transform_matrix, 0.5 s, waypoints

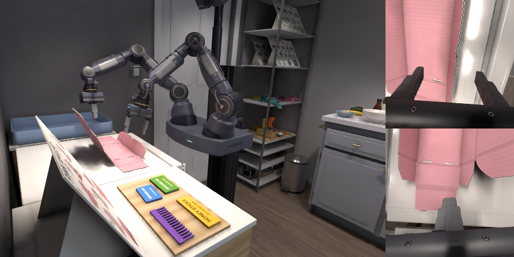R 525 -305 985, 2 38 -93, 99 11 6, 0. L 418 -66 948, 26 -1 -97, -97 5 -26, 80. Base. Camera 906 921 1271, -63 -73 -27, -77 64 5
right matrix: -0.124 0.992 0.016 0.525 0.920 0.109 0.377 -0.305 0.372 0.061 -0.926 0.985; gripper: 0.000
left matrix: -0.050 -0.965 0.256 0.418 -0.999 0.049 -0.013 -0.066 0.000 -0.257 -0.967 0.948; gripper: 0.080
base: 0.000 0.000 0.000

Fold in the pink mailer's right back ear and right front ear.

right matrix: -0.207 0.978 0.018 0.528 0.917 0.188 0.352 -0.307 0.341 0.089 -0.936 0.956; gripper: 0.040
left matrix: -0.050 -0.965 0.256 0.426 -0.999 0.049 -0.013 -0.068 0.000 -0.256 -0.967 0.915; gripper: 0.040
